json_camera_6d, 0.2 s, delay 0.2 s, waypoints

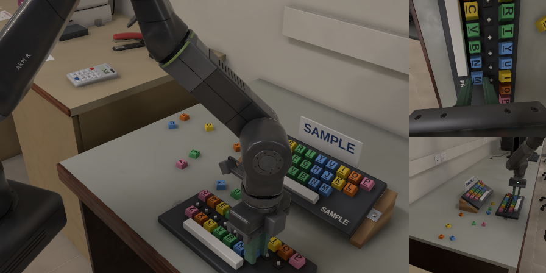R 94 210 805, 0 85 53, 74 -36 57, 20. Base. Camera 654, 0 -85 -53
{"arm": {"position": [0.094, 0.210, 0.805], "rotation": [-0.676, -0.391, 0.624, 0.736, -0.358, 0.574], "gripper": 0.020}, "base": [0.000, 0.000, 0.000]}

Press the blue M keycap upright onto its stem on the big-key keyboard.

{"arm": {"position": [0.094, 0.218, 0.809], "rotation": [-0.672, -0.392, 0.628, 0.740, -0.357, 0.570], "gripper": 0.000}, "base": [0.000, 0.000, 0.000]}
